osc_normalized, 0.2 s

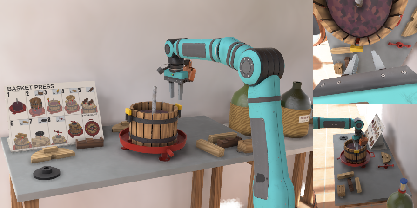R 761 -101 235, 1 -8 -100, 98 20 0, 40. Base. Camera -639 972 660, 80 -55 -26, -56 -83 4

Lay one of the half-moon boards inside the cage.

[0.063, -0.018, -0.008, -0.061, -0.021, 0.220, 0.28, 0.000, 0.000, 0.000]
